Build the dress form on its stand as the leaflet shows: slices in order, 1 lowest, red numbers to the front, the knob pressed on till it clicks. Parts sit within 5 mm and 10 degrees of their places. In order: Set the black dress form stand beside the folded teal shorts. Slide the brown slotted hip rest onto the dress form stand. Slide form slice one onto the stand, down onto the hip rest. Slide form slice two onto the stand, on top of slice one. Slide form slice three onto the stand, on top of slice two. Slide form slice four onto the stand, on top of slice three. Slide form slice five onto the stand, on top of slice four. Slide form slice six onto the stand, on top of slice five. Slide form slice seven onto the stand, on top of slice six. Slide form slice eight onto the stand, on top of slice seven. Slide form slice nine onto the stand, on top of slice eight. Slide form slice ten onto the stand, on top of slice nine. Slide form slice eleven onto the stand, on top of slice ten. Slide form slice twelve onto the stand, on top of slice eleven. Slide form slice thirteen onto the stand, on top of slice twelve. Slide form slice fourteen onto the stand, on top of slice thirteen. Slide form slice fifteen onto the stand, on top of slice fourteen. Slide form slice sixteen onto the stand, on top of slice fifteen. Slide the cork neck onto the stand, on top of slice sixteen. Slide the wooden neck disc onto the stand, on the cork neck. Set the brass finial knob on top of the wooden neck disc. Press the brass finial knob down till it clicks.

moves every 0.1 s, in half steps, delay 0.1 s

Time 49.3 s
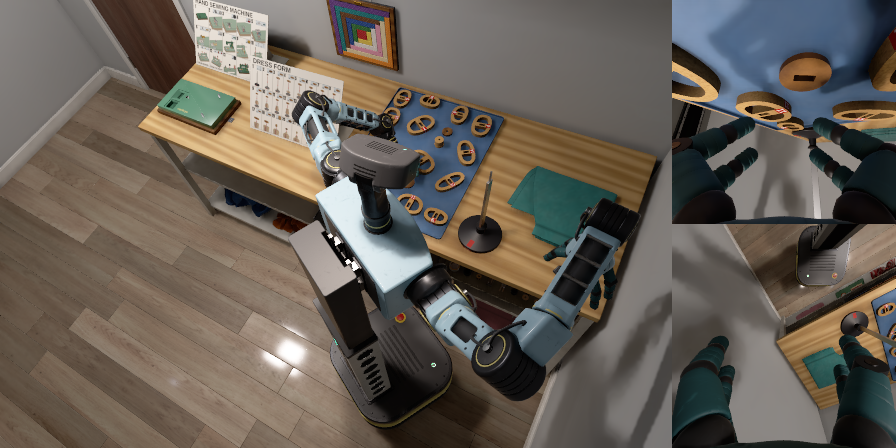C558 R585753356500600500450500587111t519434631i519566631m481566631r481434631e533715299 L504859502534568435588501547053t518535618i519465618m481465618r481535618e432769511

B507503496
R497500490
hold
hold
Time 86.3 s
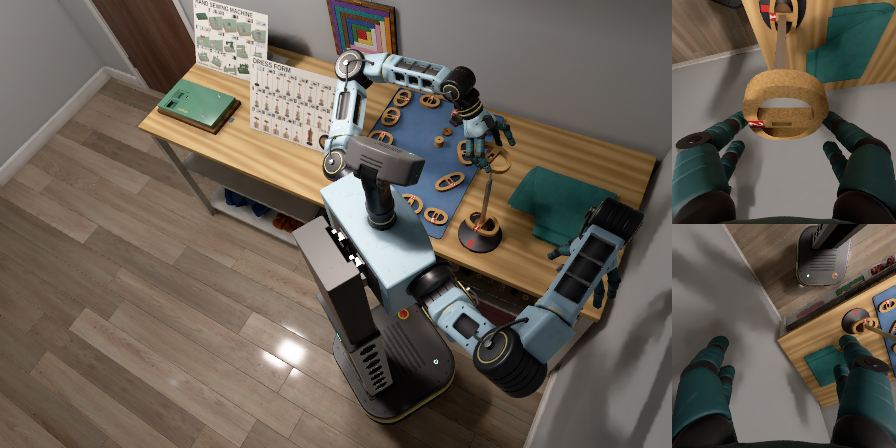C558 R587753356500600500451500587111t519434631i519566631m481566631r481434631e535715302 L560769451542582460569500573072t520546631i519457631m481446631r481554631e471737513

hold
hold
hold
hold
hold
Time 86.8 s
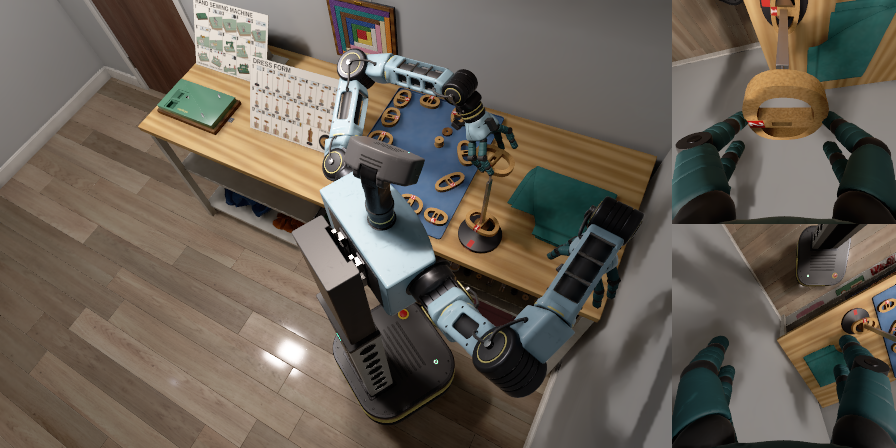C558 R586753356500600500451500587111t519434631i519566631m481566631r481434631e535715302 L561769450542581460568500573072t520546631i519457631m481446631r481554631e473736512

hold
L497500502
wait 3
L496514498499500498500
L497530495499500496500
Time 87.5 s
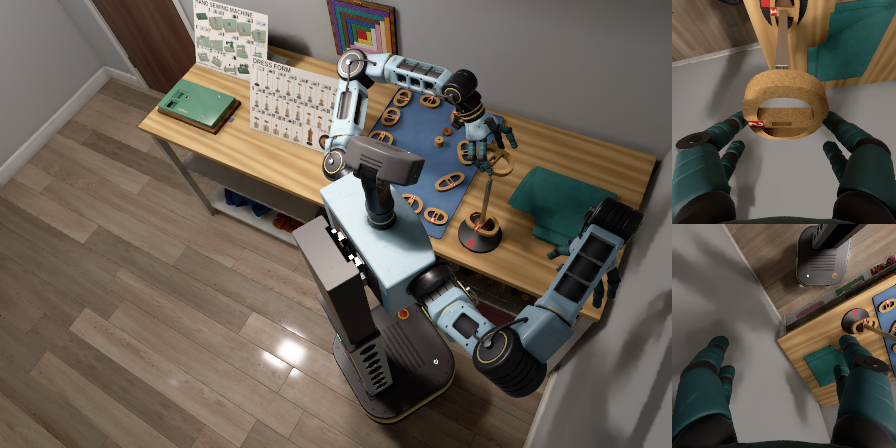C558 R586753356500600500451500587111t519434631i519566631m481566631r481434631e535715302 L561769450542581460569500573072t520546631i519457631m481446631r481554631e473737512

L497546495498500494500
L497554495498500494500
L496562498
L496564498
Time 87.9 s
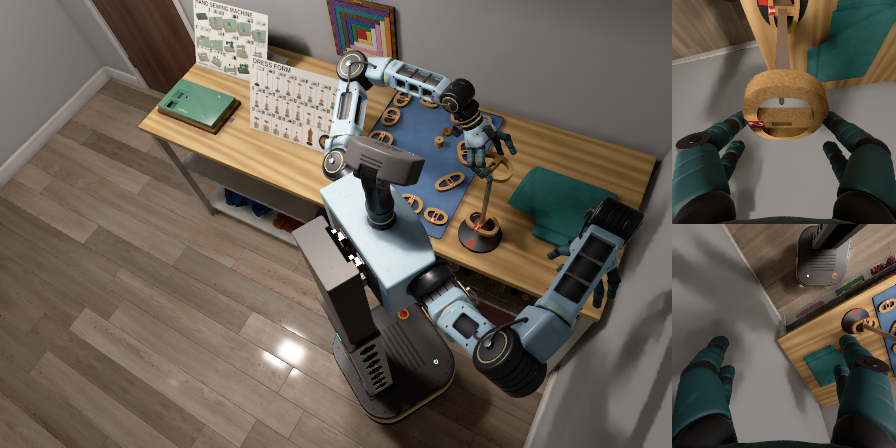C558 R586753356500600500451500587111t519434631i519566631m481566631r481434631e535715302 L561776449545580459568499573072t520546631i519457631m481446631r481554631e472739513

L497566499
L497562499
L497554499
L497544499
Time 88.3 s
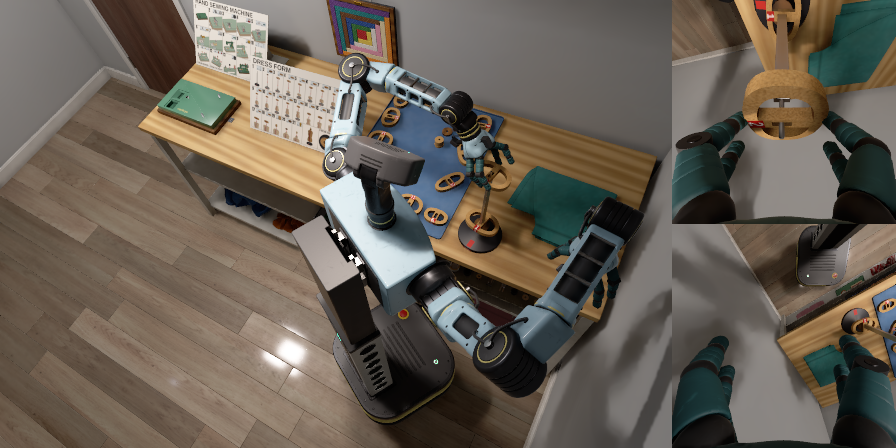C558 R587753356500600500451500587111t519434631i519566631m481566631r481434631e535715302 L561787449545579459568499573072t520546631i519457631m481446631r481554631e472743515

L497538499
L497536499
L497550499e504508502
L497566499
